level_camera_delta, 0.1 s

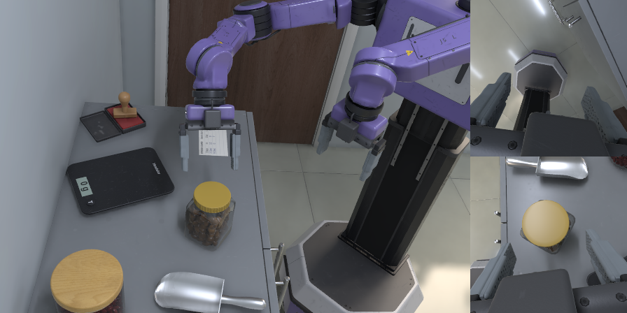R 28 712 763, 9 82 -56, -99 0 -16, 93. L 297 661 754, 0 100 0, -75 0 67, 94. Camera 884, 8 67 74, 99 -11 0

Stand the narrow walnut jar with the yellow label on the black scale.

R505500494499498500500 L500500501
